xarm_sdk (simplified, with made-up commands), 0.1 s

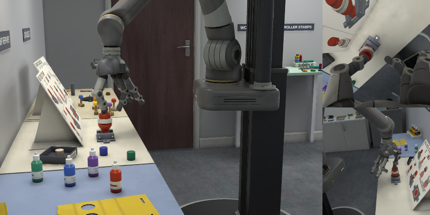R 465 166 110, 2 2 -100, -68 -73 -3, 45, tips 0 -34 175, 30 120 161, 0 34 178, -30 118 163. Camera 297 1642 399, 0 -98 -20, -100 0 -1
arm.set_servo_cartesian([465.3, 166.3, 110.3, -178.3, 0.0, -43.0])
arm.set_gripper_position(249)
arm.move_thumb(0.0, -33.6, 174.7)
arm.move_index(30.3, 119.8, 161.3)
arm.move_middle(0.0, 34.3, 178.0)
arm.move_ring(-30.3, 118.1, 162.7)

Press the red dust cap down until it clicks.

arm.set_servo_cartesian([462.9, 163.5, 101.2, -181.2, 0.0, -43.2])
arm.set_gripper_position(410)
arm.move_thumb(0.0, -57.6, 177.7)
arm.move_index(30.3, 124.7, 156.5)
arm.move_middle(0.0, 47.3, 178.0)
arm.move_ring(-30.3, 124.3, 156.5)
